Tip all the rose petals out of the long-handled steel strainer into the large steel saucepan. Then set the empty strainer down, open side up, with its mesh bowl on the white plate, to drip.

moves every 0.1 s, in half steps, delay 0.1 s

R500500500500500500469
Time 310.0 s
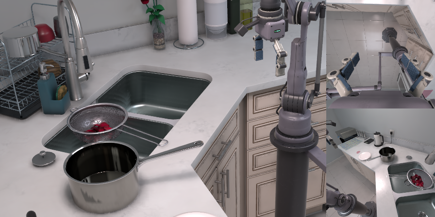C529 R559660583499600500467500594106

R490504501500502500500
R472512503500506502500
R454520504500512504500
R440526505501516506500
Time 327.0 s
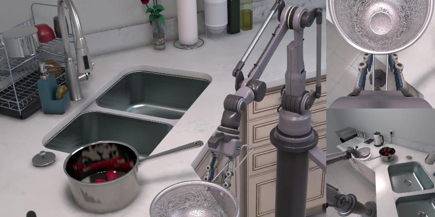C529 R518735550472587458417500555037

R500510500
R500510500
R500498500
R500496502
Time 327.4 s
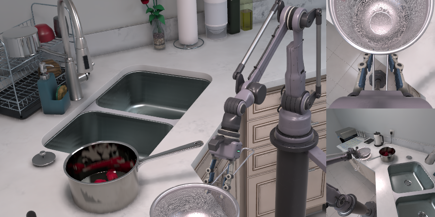C529 R518736551472587458417500555037

hold
hold
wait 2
R500500500498500500540
R500500500500500500500
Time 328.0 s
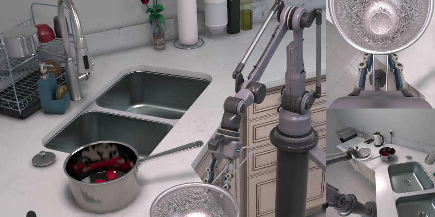C529 R518736550472587458416500555040

hold
hold
hold
R502494504
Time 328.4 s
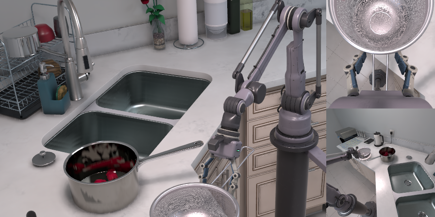C529 R518736551472587458417500555077

R505484507
R510464517
R517442526
R520424532
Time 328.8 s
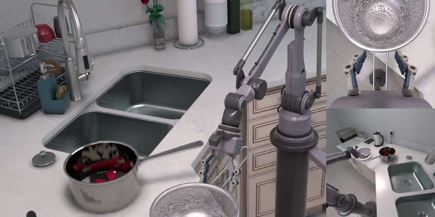C529 R520730553472587458416500555077

R522414533
R520412532
R518414528
R515428520
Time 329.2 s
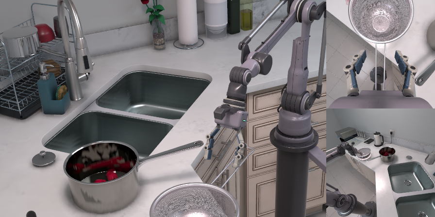C529 R524712560472587459416500555077

R510448513
R505470507
hold
R500498500
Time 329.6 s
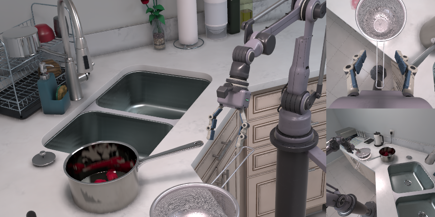C529 R526702563472587458416500555077

hold
hold
R500500500
hold
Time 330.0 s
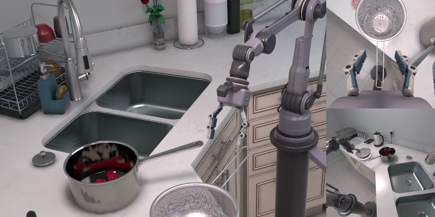C529 R526702563472587458417500555077

hold
hold
hold
hold
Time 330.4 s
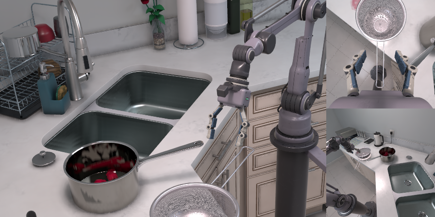C529 R526702563472587458417500555077

done
